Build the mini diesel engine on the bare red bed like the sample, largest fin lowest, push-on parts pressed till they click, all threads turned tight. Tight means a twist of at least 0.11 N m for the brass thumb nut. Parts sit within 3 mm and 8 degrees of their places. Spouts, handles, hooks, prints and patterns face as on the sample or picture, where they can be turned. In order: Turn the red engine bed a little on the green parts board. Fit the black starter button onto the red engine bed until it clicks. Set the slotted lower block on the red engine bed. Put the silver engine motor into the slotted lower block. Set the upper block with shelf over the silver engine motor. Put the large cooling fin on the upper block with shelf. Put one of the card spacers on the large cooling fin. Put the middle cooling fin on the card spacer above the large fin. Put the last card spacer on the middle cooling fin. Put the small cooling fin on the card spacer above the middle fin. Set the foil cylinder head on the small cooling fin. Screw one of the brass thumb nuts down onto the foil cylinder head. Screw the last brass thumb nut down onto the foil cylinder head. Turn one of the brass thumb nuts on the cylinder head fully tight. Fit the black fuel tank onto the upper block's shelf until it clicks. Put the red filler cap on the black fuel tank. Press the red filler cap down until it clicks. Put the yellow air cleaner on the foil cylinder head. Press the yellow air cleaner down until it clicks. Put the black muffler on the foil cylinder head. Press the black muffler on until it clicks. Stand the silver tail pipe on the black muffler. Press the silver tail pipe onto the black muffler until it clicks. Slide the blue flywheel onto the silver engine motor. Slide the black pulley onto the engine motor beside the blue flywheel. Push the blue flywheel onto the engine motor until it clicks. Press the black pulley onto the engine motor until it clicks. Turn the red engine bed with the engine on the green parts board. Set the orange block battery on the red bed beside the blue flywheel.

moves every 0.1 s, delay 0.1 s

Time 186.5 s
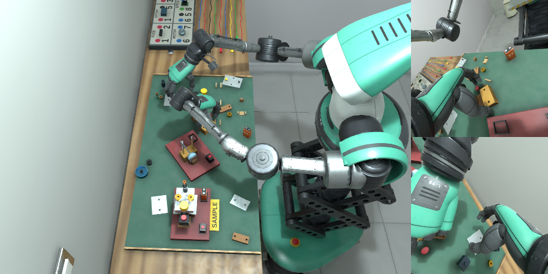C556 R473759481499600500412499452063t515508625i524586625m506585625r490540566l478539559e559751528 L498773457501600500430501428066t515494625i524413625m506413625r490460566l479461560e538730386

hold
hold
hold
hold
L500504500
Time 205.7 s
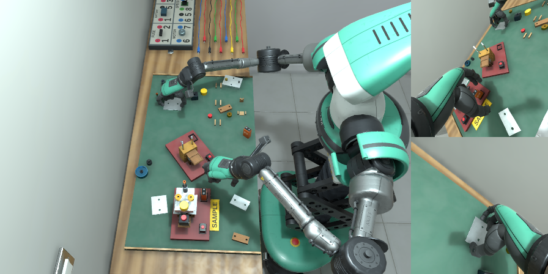C556 R462784486501600501400501506044t515507620i514587621m506545563r490542556l478541551e560759522 L510760389501600499586499448063t515493624i524414625m507415625r490460566l478461560e582712309

R500495500t500499500i500499500
R500495500t500501500m500499503r500499502l500500501
Ri501500500m500500506r501497503l500499504
Rt500501499m500500506r500498506l500499503
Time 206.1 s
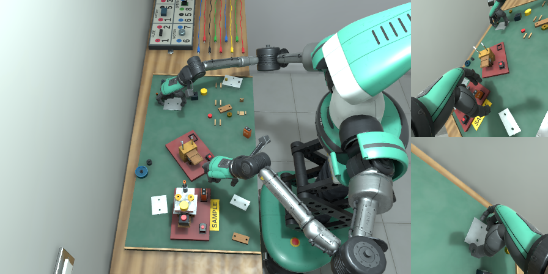C556 R462783486501600501400501506043t515507620i515586621m506544566r490541558l478541552e559758522 L510760389501600499586499448063t515493624i524414625m507415625r490460566l478461560e582711309

Rm500500506r500499504l501498505
Ri500501500m500499505r500500503l501500503
R501498500m500499504r500500502l500500503
R501492500t500499500r500500502l500500502
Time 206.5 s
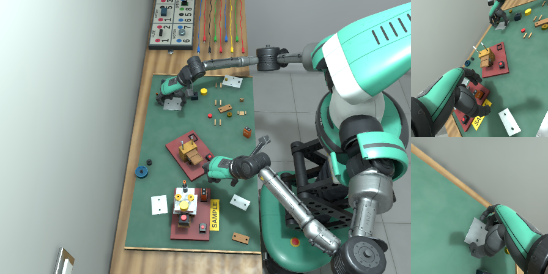C556 R462783486501600501400501506043t515507619i515587621m506543573r490540562l478540557e559758522 L510760389501600499586499448063t515493624i524414625m507415625r490460566l478461560e582711309

R500484502r500500502
R500477506r500500502
R501475510r500500502l501500501
R502485510
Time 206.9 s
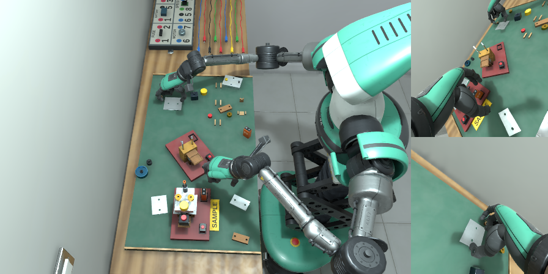C556 R462775489501600501400501506044t515507619i515587621m506543574r490540565l478540559e558755523 L510760389501600499586499448063t515493624i524414625m507415625r490460566l478461560e582711309

R502499508
R501511505
R500514503
R500510501
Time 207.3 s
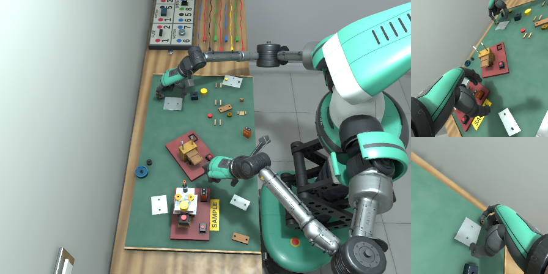C556 R463777491501600501400501506044t515507619i515587621m506543574r490540566l479540559e560756524 L510760389501600499586499448063t515493624i524414625m507415625r490460566l478461560e582711309

hold
hold
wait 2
R500504500
R500509499
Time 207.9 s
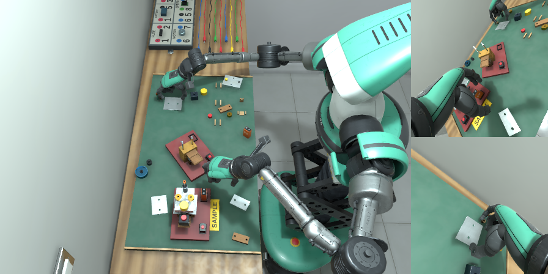C556 R463778491501600501400501506044t515507619i515587621m506543574r490540566l479540559e560756524 L510760389501600499586499448063t515493624i524414625m507415625r490460566l478461560e582711309

R501513499499500500500
R501514499
R500513500
R500510500
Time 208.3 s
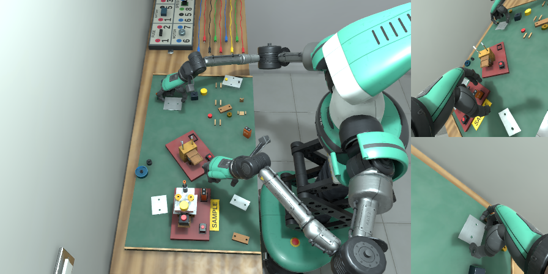C556 R463783491501600500400501506044t515507619i515587621m506543574r490540566l479540559e561758524 L510760389501600499586499448063t515493624i524414625m507415625r490460566l478461560e582711309

R500506500
R501504500
hold
hold
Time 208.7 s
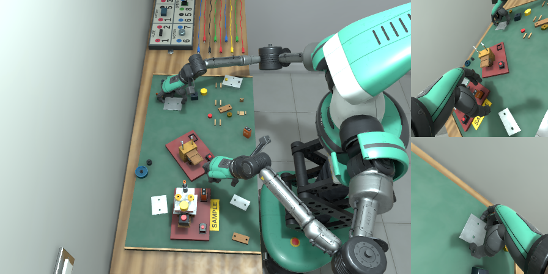C556 R463785491500600500400500506043t515507619i515587620m506543574r490540566l479540559e562759524 L510760389501600499586499448063t515493624i524414625m507415625r490460566l478461560e582711309

R501506500t500504494i500495492
R501507500t500505492
Rt500506492i500495492
Rt500505494i500500502
Rt500504501i501494501
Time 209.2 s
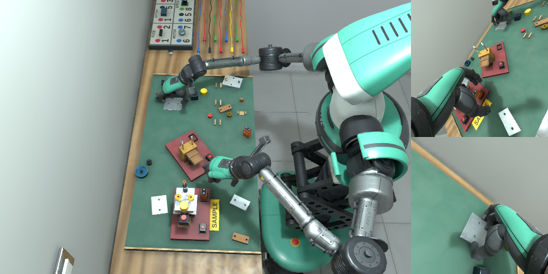C556 R463786491501600500400501506040t515510612i514586612m506543574r490540566l479540559e562759524 L510760389501600499586499448063t515493624i524414625m507415625r490460566l478461560e582711309

R500501501t500506503i502489501m500500498r500501498l500500498
Rt500507503i502486498m500500497r500500497
Ri501488499m500500497l501500497
R501503500t500509499i501489498m500500497r500500497
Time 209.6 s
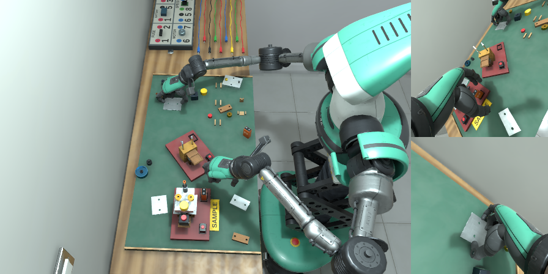C556 R462786491500600500400500506039t515510614i515585614m506543571r490540563l479540558e562759524 L510760389501600499586499448063t515493624i524414625m507415625r490460566l478461560e582711309

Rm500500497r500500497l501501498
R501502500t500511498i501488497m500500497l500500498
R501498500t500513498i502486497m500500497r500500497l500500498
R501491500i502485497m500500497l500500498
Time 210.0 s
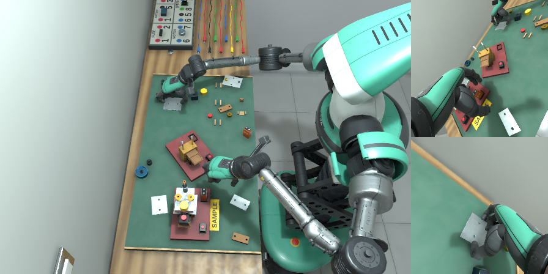C556 R463786491501600500400501506039t515510614i515585614m506543568r490540561l479540555e562759524 L510760389501600499586499448063t515493624i524414625m507415625r490460566l478461560e582711309

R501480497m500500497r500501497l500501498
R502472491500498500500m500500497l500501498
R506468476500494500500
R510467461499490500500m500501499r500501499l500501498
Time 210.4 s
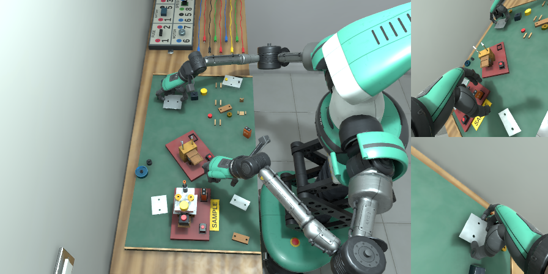C556 R463778488501600500400501504039t515510614i515585614m506543564r490541557l479541552e559756523 L510760389501600499586499448063t515493624i524414625m507415625r490460566l478461560e582711309

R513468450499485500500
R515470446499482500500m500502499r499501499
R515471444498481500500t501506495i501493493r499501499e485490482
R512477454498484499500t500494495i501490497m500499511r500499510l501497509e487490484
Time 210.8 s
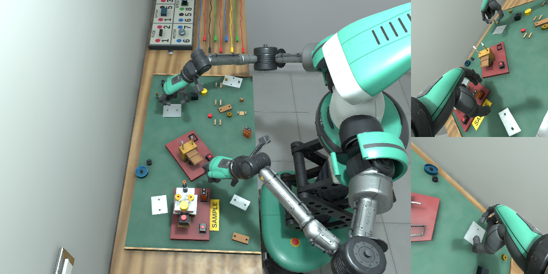C556 R469765468501600499401500483020t515523612i517570611m506545563r490542556l478542551e553753517 L510760389501600499586499448063t515493624i524414625m507415625r490460566l478461560e582711309

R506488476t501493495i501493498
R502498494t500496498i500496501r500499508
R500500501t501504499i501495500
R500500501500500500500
